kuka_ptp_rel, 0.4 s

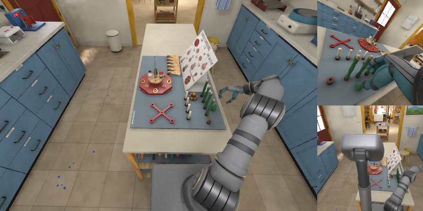R joints 36 52 -9 61 52 82 -92, 511 -212 153, -11 27 -96, 76 65 10, 33, tips 13 16 105, 20 62 105, 5 62 105. Torso joints 576. Base. Head 0 52. Camera 15 157 722, 62 0 -78, 0 -100 0

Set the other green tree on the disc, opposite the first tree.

PTP_REL {A1 -3.61, A2 1.24, A3 0.23, A4 4.03, A5 -0.77, A6 -11.48, A7 -3.74}
GRIP(33.5)
